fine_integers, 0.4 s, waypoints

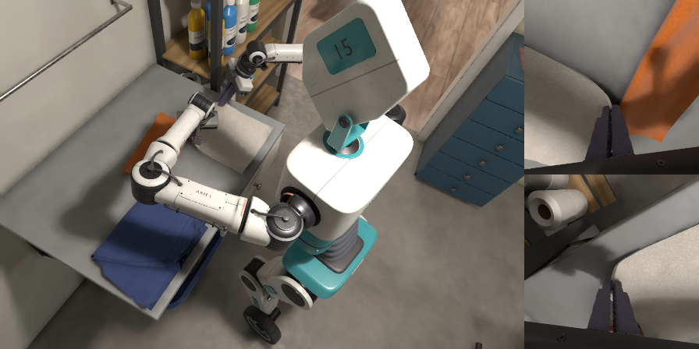R 594 -113 215, 30 30 -91, -89 43 -15, 6. L 547 74 214, 35 -13 -93, 58 81 10, 3. Base. Camera -84 582 1201, 29 -47 -83, -74 -67 12
59411,-11300,21466,-14801,22749,1210,558,54651,7376,21446,8666,26173,-218,272,0,0,0

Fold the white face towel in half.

58292,-11454,23557,-16255,21528,750,706,53500,7031,23629,10430,25339,348,20,-12,0,0
